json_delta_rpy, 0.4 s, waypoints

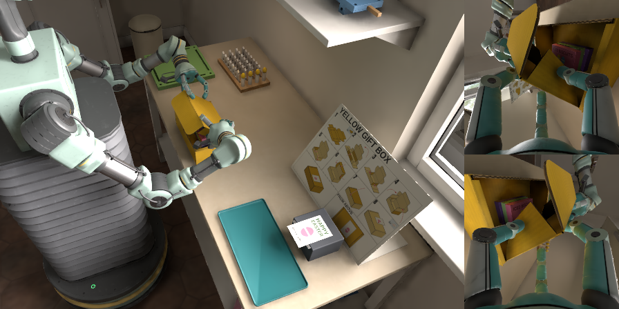R 509 -89 143, 1 91 -41, 43 36 83, 65, tips 0 -40 147, 35 22 147, -35 20 147. L 507 77 143, 4 -91 -41, -44 35 -82, 52, tips 0 37 146, 28 -19 146, -27 -16 145. Base. Camera 200 -979 1036, 27 61 -74, 92 -38 2

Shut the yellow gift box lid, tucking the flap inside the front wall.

{"right": {"position": {"x": -12.2, "y": -16.2, "z": -12.8}, "rotation": {"roll": -12.0, "pitch": -25.6, "yaw": 2.7}, "grip": 0.44, "thumb": {"thumb_x": 0.0, "thumb_y": 1.2, "thumb_z": 0.0}, "index": {"index_x": -0.6, "index_y": -4.5, "index_z": 0.0}, "middle": {"middle_x": -0.5, "middle_y": -0.1, "middle_z": 0.8}}, "left": {"position": {"x": -13.1, "y": 16.9, "z": -12.2}, "rotation": {"roll": 12.7, "pitch": -25.4, "yaw": -3.0}, "grip": 0.38, "thumb": {"thumb_x": 0.0, "thumb_y": -0.9, "thumb_z": 0.2}, "index": {"index_x": 1.4, "index_y": 2.0, "index_z": -0.1}, "middle": {"middle_x": -2.5, "middle_y": -0.6, "middle_z": 0.5}}}
